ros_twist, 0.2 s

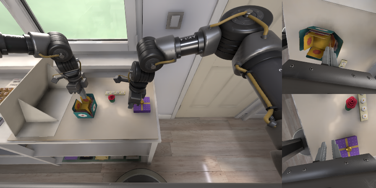R 456 52 131, 0 27 -96, 100 0 0, 18. L 529 314 102, -8 0 -100, 100 2 -8, 0. Base. Head 0 50. Camera 127 0 602, 64 0 -77, 0 -100 0

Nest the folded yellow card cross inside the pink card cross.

right_twist: {linear: {x: 0.000, y: 0.000, z: 0.000}, angular: {x: 0.00, y: 0.00, z: 0.00}}
right_gripper: {position: 0.018}
left_twist: {linear: {x: -0.012, y: -0.001, z: -0.076}, angular: {x: 0.00, y: -0.12, z: 0.00}}
left_gripper: {position: 0.000}
cmd_vel: {linear: {x: 0.000, y: 0.000}, angular: {z: 0.00}}
head: {pan: 0.00, tilt: 0.00}
